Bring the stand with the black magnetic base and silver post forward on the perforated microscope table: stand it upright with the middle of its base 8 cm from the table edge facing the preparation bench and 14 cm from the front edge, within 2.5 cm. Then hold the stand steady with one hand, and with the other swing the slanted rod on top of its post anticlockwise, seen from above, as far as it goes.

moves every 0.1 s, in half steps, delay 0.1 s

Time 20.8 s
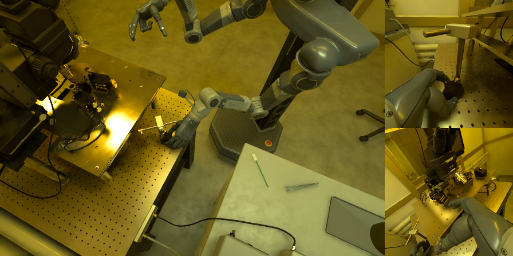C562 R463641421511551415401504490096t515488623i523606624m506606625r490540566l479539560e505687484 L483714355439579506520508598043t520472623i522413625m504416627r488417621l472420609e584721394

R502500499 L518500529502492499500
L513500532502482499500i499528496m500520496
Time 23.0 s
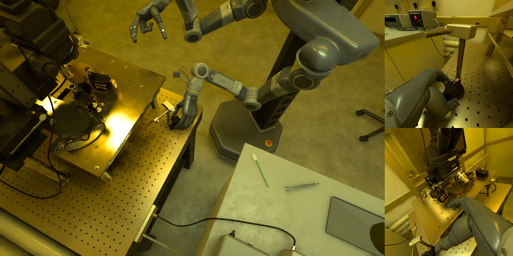C562 R465642416511559420401503488093t515493624i523600625m506602625r490540566l479539560e503683482 L486714373443579479476508597047t521475623i522412625m503414627r488417621l472420609e576716404

R520506445534492510500 Lt500504500i500497500m500497500r500496500
R520508445534492510500 Lt498519501i499490500m500491499r500490500l500493500
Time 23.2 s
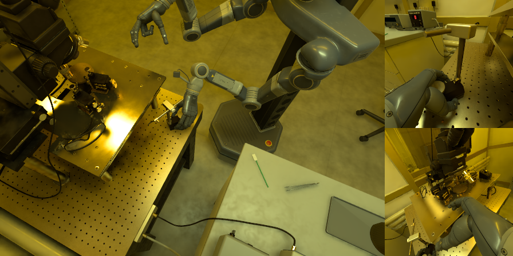C562 R467643410511569429401501485092t515494624i524600625m506601625r490540566l478539559e501678479 L486714374443579479476508597050t520476623i522410625m503413627r488415621l472417610e576716404

R520508445532494511500 L502500499502506499500t496519501i499489500m500490499r499488500l501494500
R521506443532494511500 L501500494502514496500i500495500m501496499r499489500
